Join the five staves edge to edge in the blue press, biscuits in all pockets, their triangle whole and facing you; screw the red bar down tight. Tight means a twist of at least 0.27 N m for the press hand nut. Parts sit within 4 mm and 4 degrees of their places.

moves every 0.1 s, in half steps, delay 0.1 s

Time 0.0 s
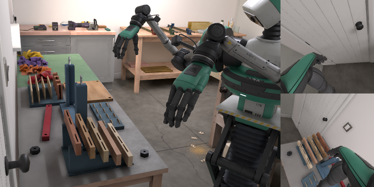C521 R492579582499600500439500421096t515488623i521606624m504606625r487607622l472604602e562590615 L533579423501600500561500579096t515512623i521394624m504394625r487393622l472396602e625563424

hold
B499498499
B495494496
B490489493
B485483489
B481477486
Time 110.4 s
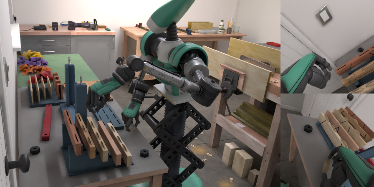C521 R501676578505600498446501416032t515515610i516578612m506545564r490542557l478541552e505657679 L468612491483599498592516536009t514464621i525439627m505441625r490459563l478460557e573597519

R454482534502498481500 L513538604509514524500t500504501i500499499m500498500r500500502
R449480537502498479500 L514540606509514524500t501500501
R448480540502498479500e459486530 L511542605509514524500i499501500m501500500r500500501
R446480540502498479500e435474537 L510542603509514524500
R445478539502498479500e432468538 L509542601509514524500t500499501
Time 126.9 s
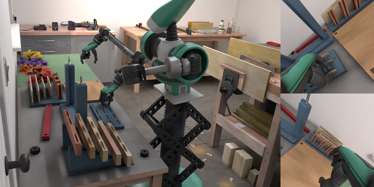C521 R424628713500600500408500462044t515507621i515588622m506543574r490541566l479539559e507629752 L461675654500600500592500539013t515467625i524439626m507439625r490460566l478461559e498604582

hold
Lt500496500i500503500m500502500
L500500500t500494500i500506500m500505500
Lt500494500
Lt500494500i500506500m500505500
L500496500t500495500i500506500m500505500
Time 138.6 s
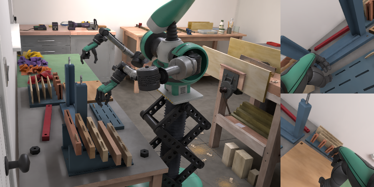C521 R424628713500600500408500462044t515507621i515588622m506543574r490541566l479539559e507629752 L461657612499600499591501542012t515467624i523439625m506439625r490460566l478460559e514595544

L475532613502504499500e444528599
L474536611e454530601
L473536607503504501500e463526601
L474538591e477534588
L480536567e492544563
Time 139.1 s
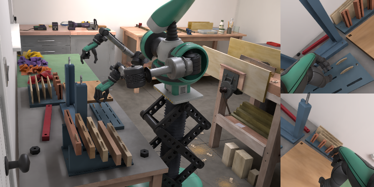C521 R424628713500600500408500462044t515507621i515588622m506543574r490541566l479539559e507629752 L455666640501600500592499539012t515467624i523439625m506439625r490460566l478460559e501602569

L487536539e504552538
L493536514e511552515
L498528501e512540503
Le509520496
L499502498500502500500
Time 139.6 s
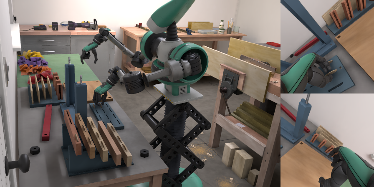C521 R424628713500600500408500462044t515507621i515588622m506543574r490541566l479539559e507629752 L452675650500600500592500538012t515467624i523439625m506439625r490460566l478460559e501614579

hold
hold
L502500499
Lt500498500i500503500m500503500e504512500
L502498499500498500500t500496500i500505500m500505500
Lt500496500i500505500
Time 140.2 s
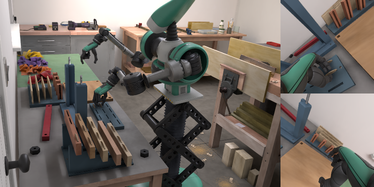C521 R424628713500600500408500462044t515507621i515588622m506543574r490541566l479539559e507629752 L452675650500600500593500537011t515466624i523440625m506440625r490460566l478460559e502615578

Lt500496500i500505500m500505500
Lt500496500i500505500m500505500
Lt500496500i500505500m500505500
Lt501490496i499505497m500504497r500499499l501500499
Lt502478490i498509495m500508494r500500497l501500498
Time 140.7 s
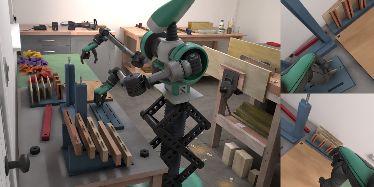C521 R424628713500600500408500462044t515507621i515588622m506543574r490541566l479539559e507629752 L452675650500600500592500538001t515463625i524446626m506447626r490460566l478460559e502616578

L500498500t504469484i497513493m499512492l501500497
L500484500t504472486r500500497e504508498
L503466497i496515494m499514493r500500497l500500498
L511448482r500500497l500500498
L522438461t503473487m498514492r500500497l500500498
